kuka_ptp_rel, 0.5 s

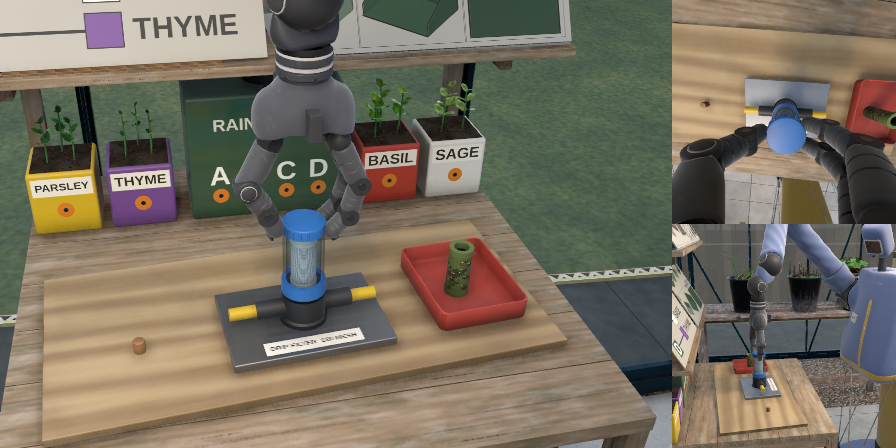R joints 140 4 -128 108 -43 37 -71, 662 106 165, 1 1 -100, -10 -99 -1, 41, tips 0 -32 176, 15 31 177, -15 32 178. Torso joints 466. Camera -59 382 648, 77 -34 -54, -39 -92 3

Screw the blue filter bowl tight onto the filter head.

PTP_REL {A1 -4.78, A2 2.94, A3 6.28, A4 -0.73, A5 -9.17, A6 -2.36, A7 50.78}
GRIP(26.6)
SET_torso({t1 0.9})
